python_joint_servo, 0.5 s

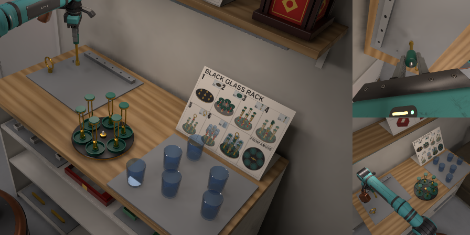R joints 5 16 73 0 90 -122, 817 -65 205, 0 0 -100, -89 -46 -1, 27. Base. Camera -449 -1083 1064, 73 27 -63, 43 -90 11
arm.servo_j([0.087, 0.278, 1.277, 0.004, 1.578, -2.131])
arm.gripper.move(0.027)
base.move(0.000, 0.000, 0.000)

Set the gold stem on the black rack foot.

arm.servo_j([0.258, 0.153, 1.437, 0.006, 1.544, -2.313])
arm.gripper.move(0.000)
